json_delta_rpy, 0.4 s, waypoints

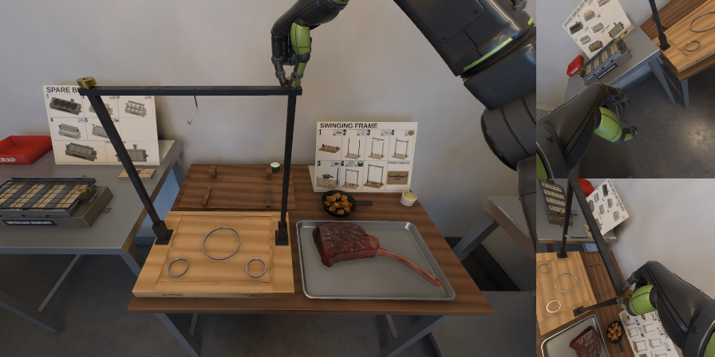R 552 -37 1299, 1 -1 -100, 77 64 0, 1, tips 17 37 123, 16 62 125, 7 44 70, -10 41 62, -22 41 56. L 179 581 1023, -1 -2 -100, -100 -9 2, 42, tips 15 -18 124, 24 -75 125, 7 -76 125, -10 -40 66, -22 -39 60. Base. Head 0 41. Camera 105 5 1436, 76 0 -65, 0 -100 0

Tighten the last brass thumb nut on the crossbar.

{"right": {"position": {"x": 1.4, "y": -3.5, "z": 0.0}, "rotation": {"roll": 0.0, "pitch": -0.1, "yaw": -0.1}, "grip": 0.17, "thumb": {"thumb_x": -8.9, "thumb_y": -10.2, "thumb_z": 0.9}, "index": {"index_x": 4.7, "index_y": 8.6, "index_z": 0.7}, "middle": {"middle_x": 0.0, "middle_y": 0.0, "middle_z": -0.4}, "ring": {"ring_x": 0.0, "ring_y": 0.0, "ring_z": -0.2}, "little": {"little_x": 0.4, "little_y": 0.0, "little_z": -0.4}}, "left": {"position": {"x": 0.3, "y": -1.5, "z": 0.7}, "rotation": {"roll": 0.0, "pitch": -0.2, "yaw": -0.5}, "thumb": {"thumb_x": -0.1, "thumb_y": -0.1, "thumb_z": 0.0}, "index": {"index_x": 0.2, "index_y": 0.3, "index_z": -0.1}, "middle": {"middle_x": -0.1, "middle_y": -0.8, "middle_z": 0.0}, "ring": {"ring_x": -0.1, "ring_y": 0.4, "ring_z": -0.5}, "little": {"little_x": 0.6, "little_y": -0.1, "little_z": -0.7}}, "base": {"forward": 0.3, "left": 0.0, "turn_left": 0.0}, "head": {"pan": -0.6, "tilt": 0.0}}
